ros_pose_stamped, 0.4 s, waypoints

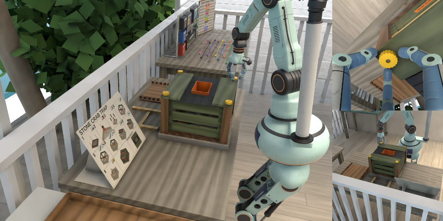R 230 -312 276, 0 0 -100, 94 35 0, 44, tips 0 -30 147, 26 15 147, -26 15 146. Base. Camera 164 1430 951, 23 -85 -47, -96 -27 3
pose: {position: {x: 0.2298, y: -0.3124, z: 0.2760}, orientation: {x: 0.571, y: 0.821, z: 0.000, w: 0.000}}
gripper: {position: 0.0437}
thumb: {thumb_x: 0.0000, thumb_y: -0.0298, thumb_z: 0.1469}
index: {index_x: 0.0258, index_y: 0.0148, index_z: 0.1469}
middle: {middle_x: -0.0260, middle_y: 0.0151, middle_z: 0.1465}
base: {forward: 0.0000, left: 0.0000, turn_left: 0.000}

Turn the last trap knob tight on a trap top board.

pose: {position: {x: 0.2298, y: -0.3126, z: 0.2761}, orientation: {x: 0.133, y: 0.991, z: 0.001, w: 0.000}}
gripper: {position: 0.0410}
thumb: {thumb_x: 0.0000, thumb_y: -0.0264, thumb_z: 0.1469}
index: {index_x: 0.0228, index_y: 0.0133, index_z: 0.1470}
middle: {middle_x: -0.0234, middle_y: 0.0136, middle_z: 0.1465}
base: {forward: -0.0001, left: -0.0001, turn_left: 0.000}
